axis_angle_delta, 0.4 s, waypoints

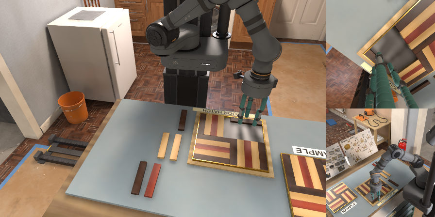R 338 290 40, 0 -1 -100, 100 -4 0, 47. Base. Camera 1062 116 667, -75 -17 -64, -19 98 -4

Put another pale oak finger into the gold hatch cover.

position: 0.3 -0.5 1.5; rotation: 0.13 0.09 -0.99 0.5; gripper: 4.7
base: 0.0 0.0 0.0
